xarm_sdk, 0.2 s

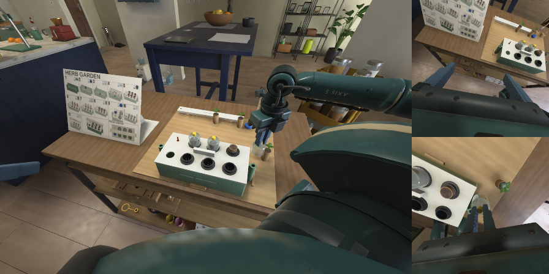R 289 -409 166, 0 0 -100, -19 -98 0, 13. L 429 149 319, 50 -51 -70, -71 -71 1, 110. Base. Head -35 44. Camera 97 -47 533, 59 -42 -69, -58 -82 0
right.set_servo_cartesian([288.8, -409.4, 165.7, 179.9, 0.2, -10.9])
right.set_gripper_position(98)
left.set_servo_cartesian([428.7, 148.9, 319.1, 179.4, -45.2, -44.6])
left.set_gripper_position(850)
base.move(0.0, 0.0, 0.0)
head.move(-35.1, 43.5)

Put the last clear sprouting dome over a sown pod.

right.set_servo_cartesian([323.9, -371.7, 190.7, 179.9, 0.3, -10.9])
right.set_gripper_position(0)
